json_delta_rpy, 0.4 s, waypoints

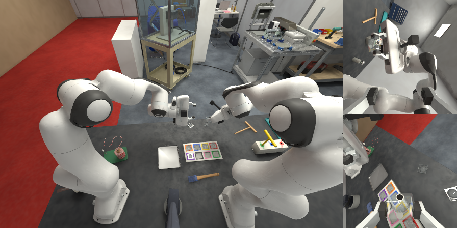R 497 -226 1022, 0 76 -65, 75 -43 -51, 39. L 480 -104 1109, 0 -100 0, 44 0 90, 70. Camera -82 4 1730, 65 4 -76, 6 -100 0

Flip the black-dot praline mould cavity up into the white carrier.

{"right": {"position": {"x": -10.2, "y": 14.2, "z": 55.4}, "rotation": {"roll": 16.8, "pitch": -7.5, "yaw": 0.7}, "grip": 0.00}, "left": {"position": {"x": 0.0, "y": -25.3, "z": 0.1}, "rotation": {"roll": 0.1, "pitch": 0.0, "yaw": 0.2}}}
